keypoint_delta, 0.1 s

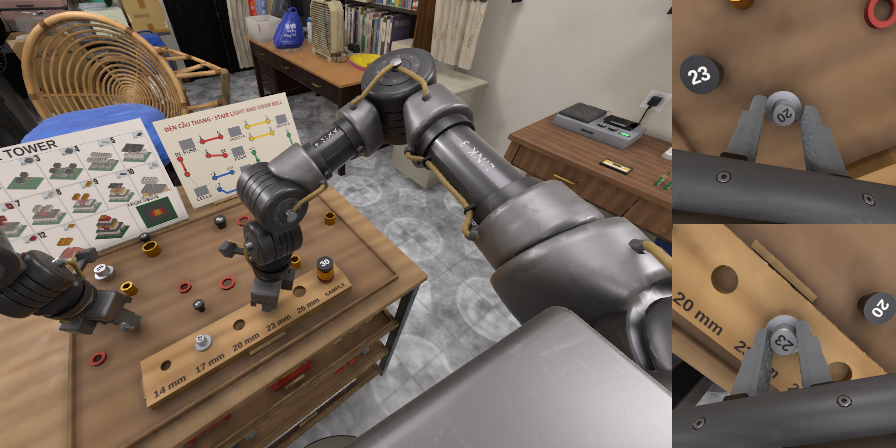R -144 530 298, -21 98 1, 4 0 100, 22. L -440 543 261, 1 98 21, 100 0 -4, 32. Base. Camera 594, 0 71 71, 100 0 0

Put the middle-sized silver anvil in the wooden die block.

R500507499502499523500499479 L500505500500500500500500500 B500500500
